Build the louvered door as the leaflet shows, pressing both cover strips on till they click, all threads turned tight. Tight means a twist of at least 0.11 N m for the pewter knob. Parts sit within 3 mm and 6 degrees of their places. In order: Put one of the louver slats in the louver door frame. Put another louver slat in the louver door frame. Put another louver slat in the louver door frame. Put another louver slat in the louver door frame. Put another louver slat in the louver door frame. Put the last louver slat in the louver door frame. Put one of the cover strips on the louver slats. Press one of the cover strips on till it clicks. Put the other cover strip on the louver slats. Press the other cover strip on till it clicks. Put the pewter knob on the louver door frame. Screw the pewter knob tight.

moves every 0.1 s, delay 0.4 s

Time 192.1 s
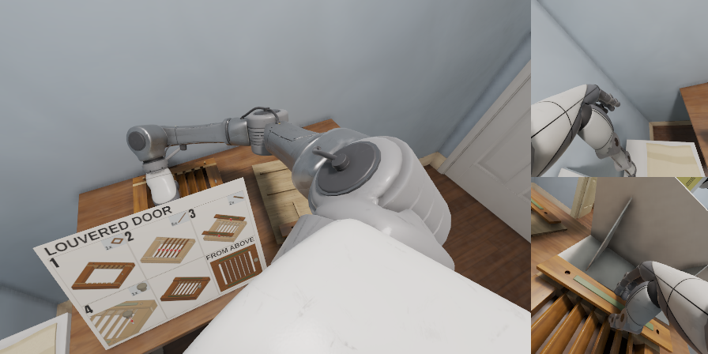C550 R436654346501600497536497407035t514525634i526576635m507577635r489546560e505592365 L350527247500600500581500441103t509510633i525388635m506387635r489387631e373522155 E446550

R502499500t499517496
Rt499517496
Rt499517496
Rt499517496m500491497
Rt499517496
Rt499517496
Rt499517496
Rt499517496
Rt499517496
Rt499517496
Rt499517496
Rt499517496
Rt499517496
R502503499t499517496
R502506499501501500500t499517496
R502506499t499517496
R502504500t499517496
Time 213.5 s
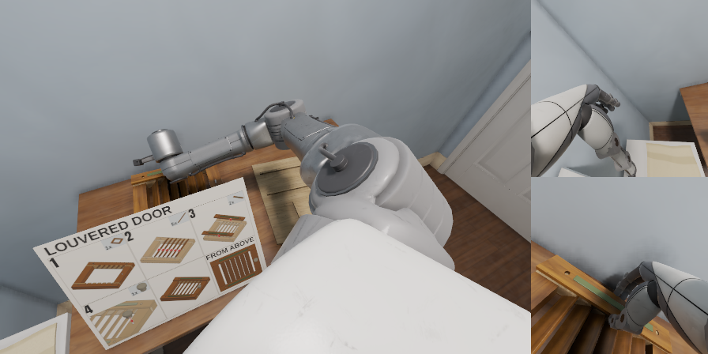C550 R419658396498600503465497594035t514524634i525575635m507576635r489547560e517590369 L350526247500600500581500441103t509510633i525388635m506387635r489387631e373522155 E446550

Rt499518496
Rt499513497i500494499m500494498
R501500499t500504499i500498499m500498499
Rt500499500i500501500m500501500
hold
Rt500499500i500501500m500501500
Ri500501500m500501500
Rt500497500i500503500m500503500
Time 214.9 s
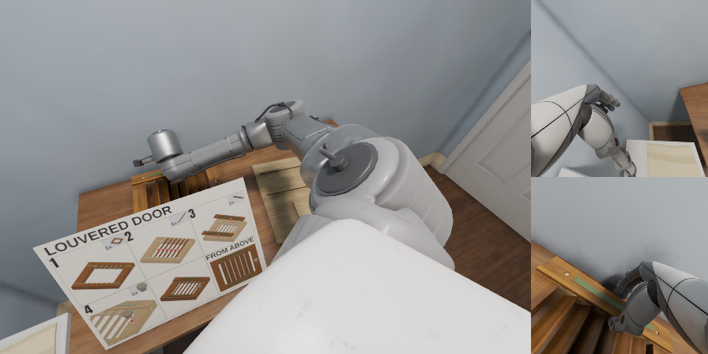C550 R419659396498600503465497594045t513519634i525581635m507581635r489546562e517590369 L350526247500600500581500441103t509510633i525388635m506387635r489387631e373522155 E446550

R502491499r500500502
R502487497499501500500
R504489489499500499500e499493503
R506493483499499498500
R506498484498500498500
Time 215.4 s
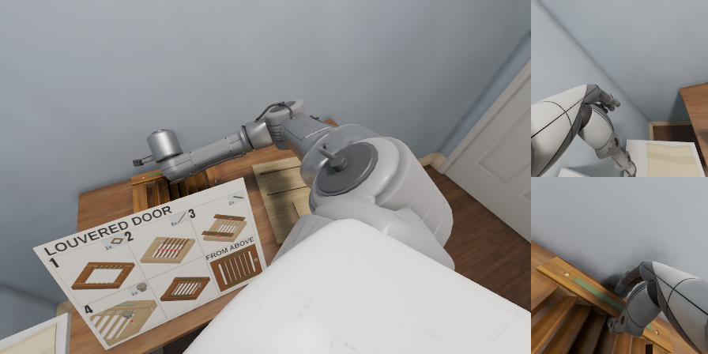C550 R419658395498600503465497593048t513518634i525582635m507583635r489543570e517590369 L350527247500600500581500441103t509510633i525388635m506387635r489387631e373522155 E446550

R505502488
R503505493
R501506497
R501507500
R501508500
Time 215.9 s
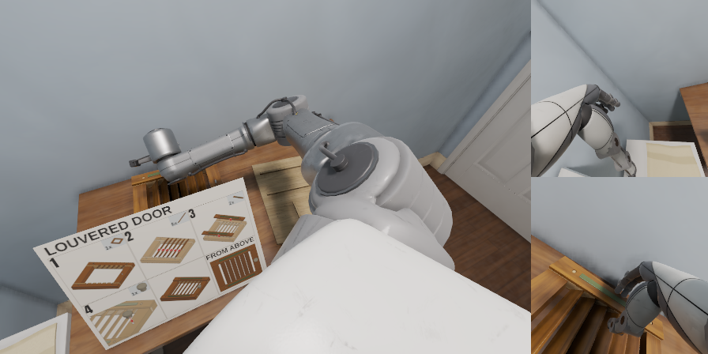C550 R421655390500600501465499594048t513518634i525582635m507584635r489543571e519587370 L350527247500600500581500441103t509510633i525388635m506387635r489387631e373522155 E446550

R501510499i500501501m500500501
R502513499i501502501m500501501
hold
Ri501503501
hold
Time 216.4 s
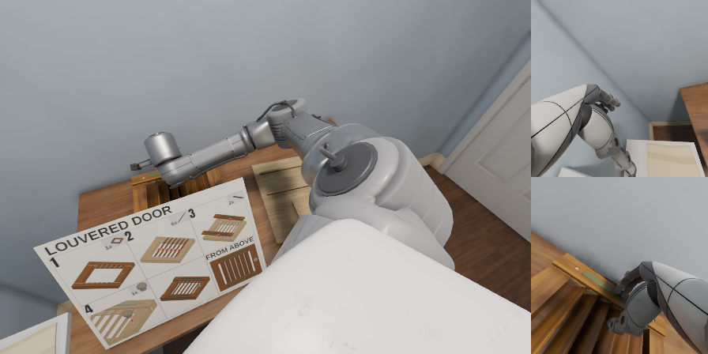C550 R421656389499600501465499594047t513518634i525582635m507582634r489543571e518589370 L350527247500600500581500441103t509510633i525388635m506387635r489387631e373522156 E446550

R502512499m500502502
R502510499t500502500i501501501m500500501
R502504499t500505500i500500501
R502496499497499498500t501511499i500496500m500496500r500500497
R502487499498498499500t501516497i500492499m500492498
R504479500499496499500t500497500i501500500m500499500r500500501e504485507
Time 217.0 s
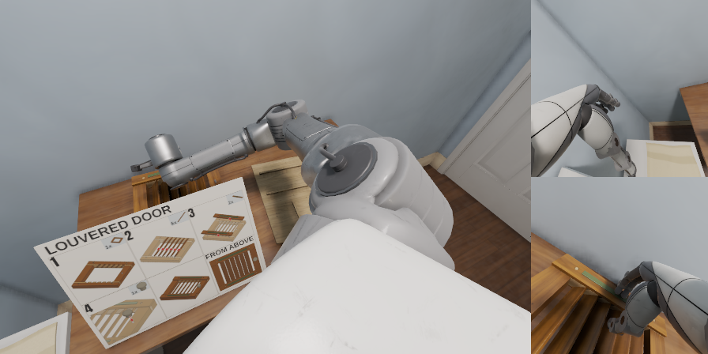C550 R420657390498600503465497594047t513518634i525581635m507582634r489543571e518590370 L350527248500600500581500441103t509510633i525388635m506387635r489387631e372522156 E446550

R515476502499493500500m500503501e516480510
R529478505499490500500i500505501e532478511
R547487510499486500500e550474510
R559495514500483500500
R566499515499481500500
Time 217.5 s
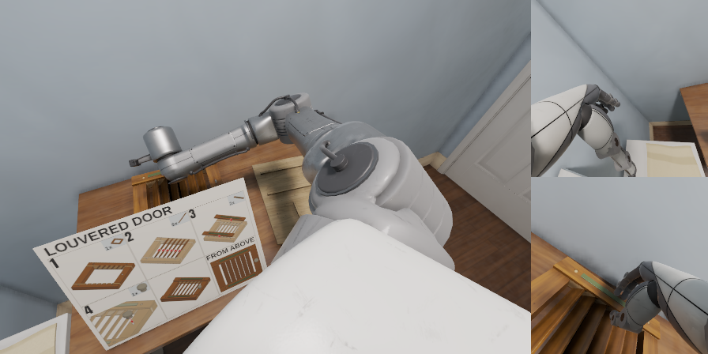C550 R422651388500600501461499592034t515528633i526578635m507578634r489543570e521586371 L350527247500600500581500441103t509510633i525388635m506387635r489387631e374522155 E446550

R568498515499480500500
R568498514499479500500
R567498514500479500500
R567498515500479500500
R567498515499478500500
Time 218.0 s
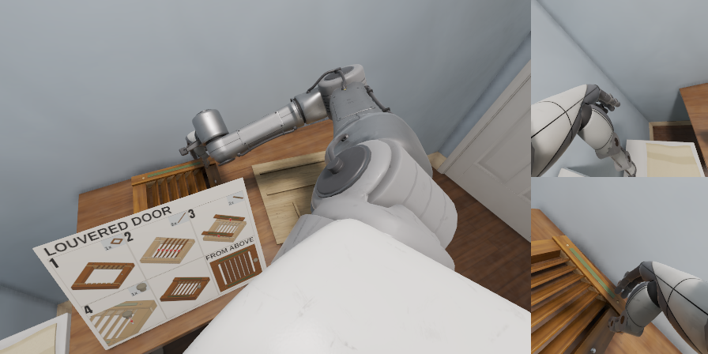C550 R449646395500600501436500577045t514520634i525581636m507581635r489543572e548572375 L350526247500600500581500441103t509510633i525388635m506387635r489387631e373522155 E446550

R566499514499478500500
R564499512499479500500
R555499509499482500500
R545498505500486500500e497472497
R540499501500487500500e502486496
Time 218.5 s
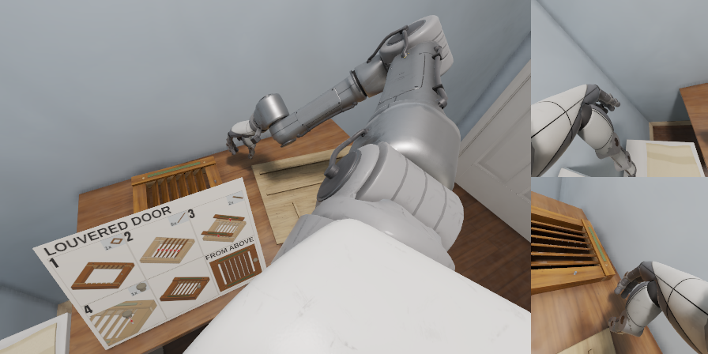C550 R485646403500600501411500545045t514520634i525581636m507581635r489543572e575548368 L350526247500600500581500441103t509510633i525388635m506387635r489387631e373522155 E446550

R543501496499485499500
R554501493499481500500
R564500488499477500500
R567500482499475499500
R566501477499474499500
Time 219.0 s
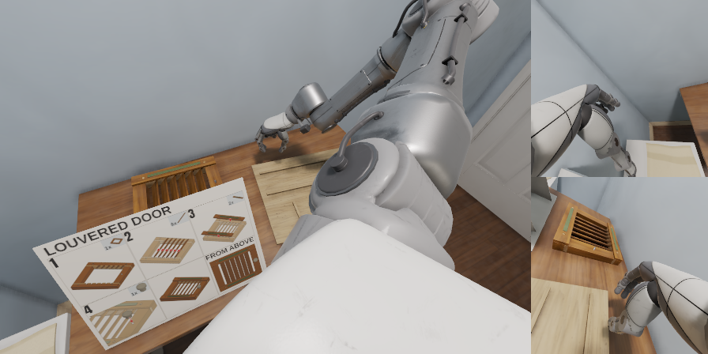C550 R510645406500600501401500516045t514520634i525581636m507581635r489543572e579531364 L350527248500600500581500441103t509510633i525388635m506387635r489387631e373522155 E446550

R564501472499474499500
R562500469499474499500
R562500469499473499500
R561501468499473499500
R562501468499473499500
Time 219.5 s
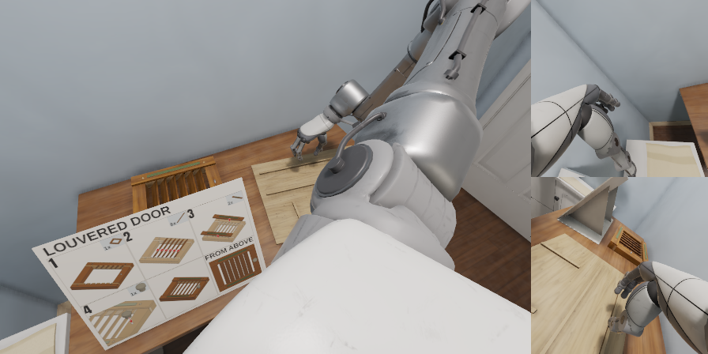C550 R543645398500600501404500473045t514520634i525581636m507581635r489543572e584527360 L350526247500600500581500441103t509510633i525388635m506387635r489387631e372522155 E446550

R562500468499472499500
R559500469499471499500
R554501472499473499500
R544504477499477499500
R533509482499482499500
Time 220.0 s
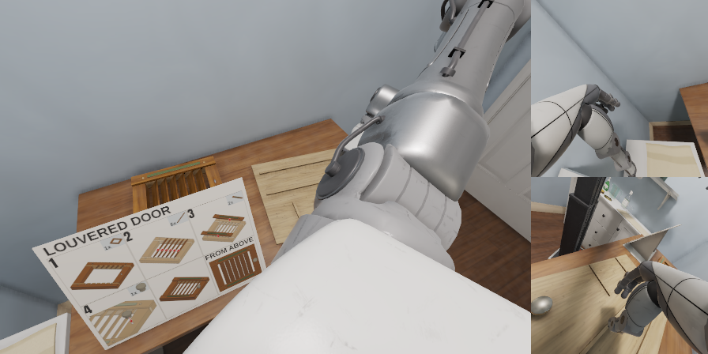C550 R575646382500600501428500431045t514520634i525581636m507581635r489543572e587524356 L350526248500600500581500441103t509510633i525388635m506387635r489387631e372522155 E446550

R519516489500488499500
R509518495500492499500
R504511497
hold
hold
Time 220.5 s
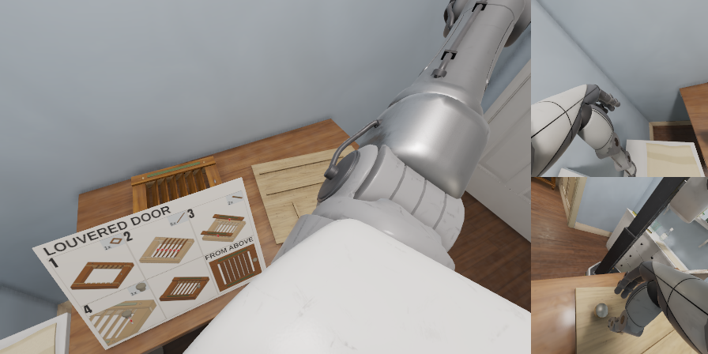C550 R598648370499600500462500407045t514520634i525581636m507581635r489543572e588524356 L349526248500600500581500441103t509510633i525388635m506387635r489387631e372522156 E446550

hold
R500499499
hold
hold
hold
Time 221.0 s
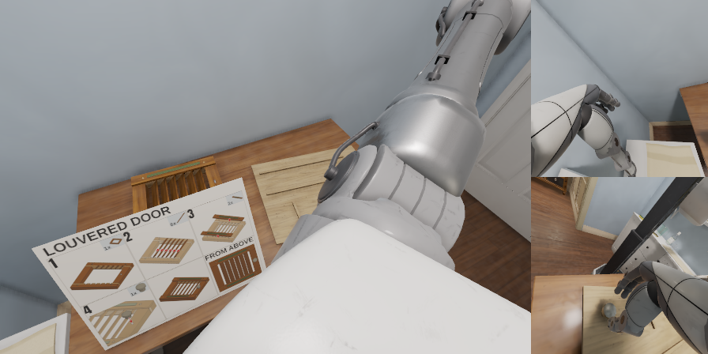C550 R600653369500600500467500406045t514520634i525581636m507581635r489543572e587528357 L350526248500600500581500441103t509510633i525388635m506387635r489387631e372522155 E446550

R500499498
R499499498
hold
hold
R501505499
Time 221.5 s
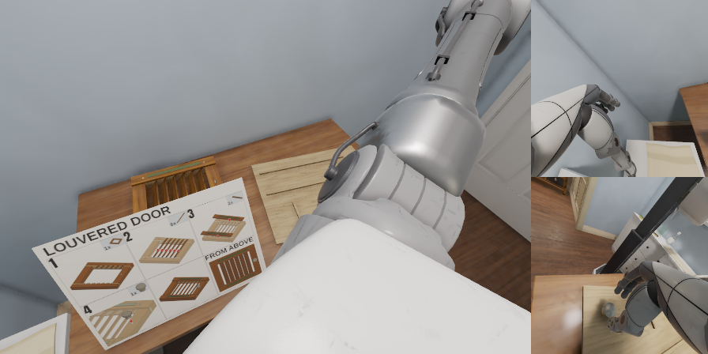C550 R600653369500600500467500406045t514520634i525581636m507581635r489543572e587528357 L350526248500600500581500441103t509510633i525388635m506387635r489387631e372522155 E446550

R500511499
R500513499
R500511499
R501508498e495507505
R501505498
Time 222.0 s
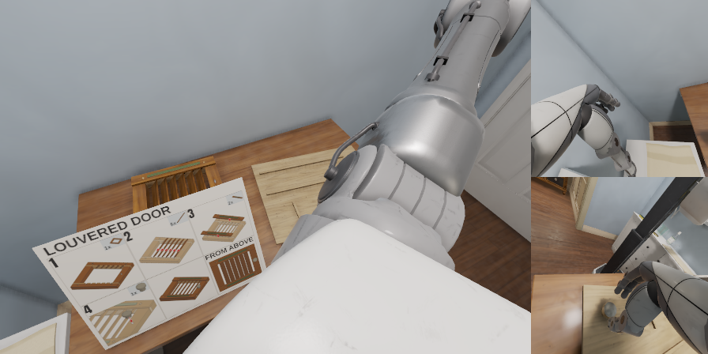C550 R600654369500600500467500406045t514520634i525581636m507581635r489543572e587529358 L350526248500600500581500441103t509510633i525388635m506387635r489387631e372522156 E446550

R499504499
R501504498
hold
R500500499
hold
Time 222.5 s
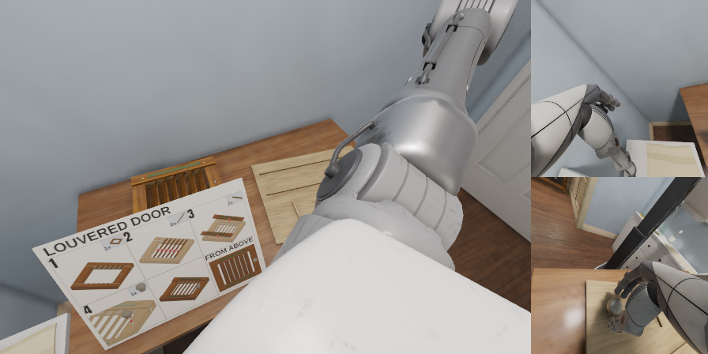C550 R600660369500600500467500406045t514520634i525581636m507581635r489543572e586534360 L349527248500600500581500441103t509510633i525388635m506387635r489387631e372522155 E446550

hold
Rt500502500i500497500m500498500
Rt501505500i500494500m500495500
Rm500495500
Rt501504500i500494500m500495500
Rt501503500i500494500m500495500
Rt500503501i500494500m500495500
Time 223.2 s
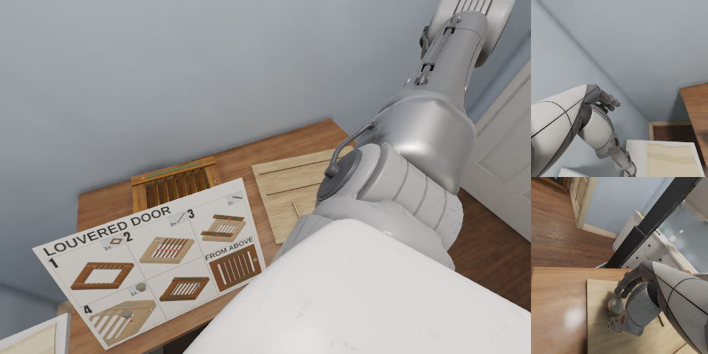C550 R600661369500600500467500406044t514520634i525581636m507581635r489543572e585535361 L350527248500600500581500441103t509510633i525388635m506387635r489387631e372522155 E446550

Rt500503501i500494500m500495500
Rt501504500i500494500m500495500
Rt501506500i500498500m500495500
Rt500502499m500494499
Rt501505499i500495499m500498499
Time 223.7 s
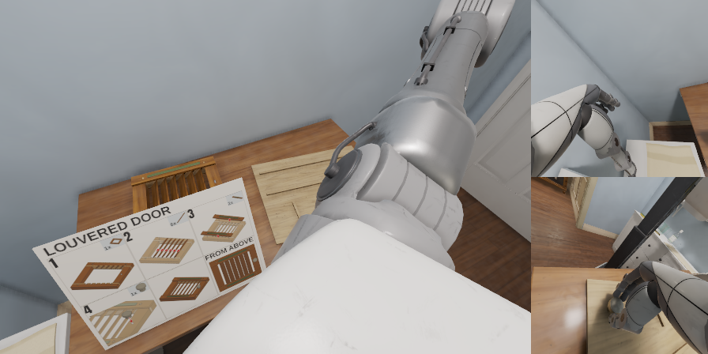C550 R600661369500600500467500406031t515526634i525572636m507574635r489543572e585535361 L350527248500600500581500441103t509510633i525388635m506387635r489387631e372522155 E446550

Rt501510497i499492498m500496498r500500498
Rt501513497i499492498r500500497
Rt501513497r500500497
Rt501513497m500495498r500500497
Rt501513497i499492498r500500497
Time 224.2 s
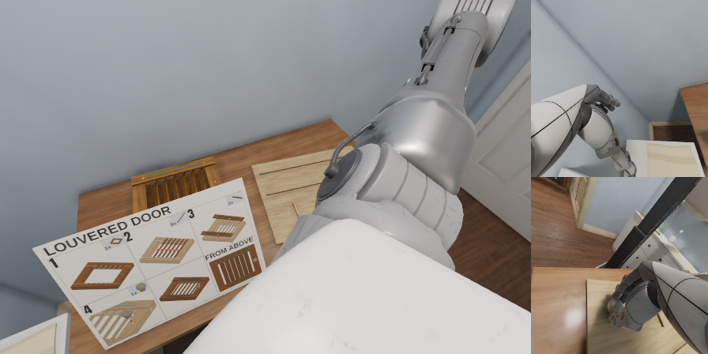C550 R600661369500600500467500406025t515527635i526568636m507568636r489543572e586535361 L350527248500600500581500441103t509510633i525388635m506387635r489387631e372522155 E446550

Rt501513497r500500497
Rt501514497r500500497
Rt501514497m499495498r500501497
Rt501514497i498492497r500501497
R500495498t502515497r500501497
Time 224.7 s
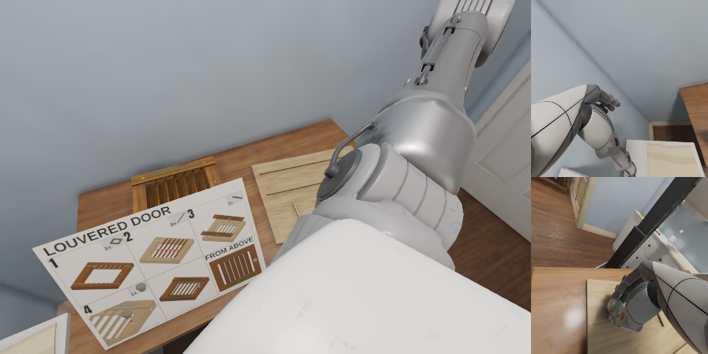C550 R600661369500600500467500406023t515528634i526567636m507568635r489544567e585535361 L350527248500600500581500441103t509510633i525388635m506387635r489387631e372522155 E446550

R500491498t502515496r500501497
R501486499500499500500t502515496i498491497
R501483499500497500500t501515496m500494498r500501499
R498480500500493500500t501515496r500501499
R496479501500490500500t501515496
